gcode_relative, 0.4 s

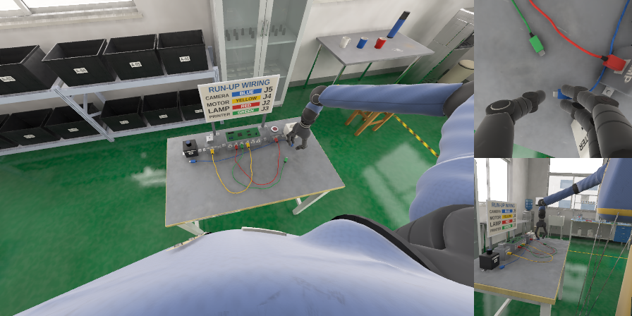R 706 -439 56, 0 0 -100, 89 46 0, 26, tips 0 -25 177, 15 24 178, -15 24 178. Camera 126 -15 881, 53 -4 -85, -9 -100 0

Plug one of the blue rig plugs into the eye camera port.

G91 G1 X-1.2 Y8.4 Z-6.8 A0.0 B0.1 C-8.3 S25.7
M100 (middle) 0.0 -1.1 -0.1
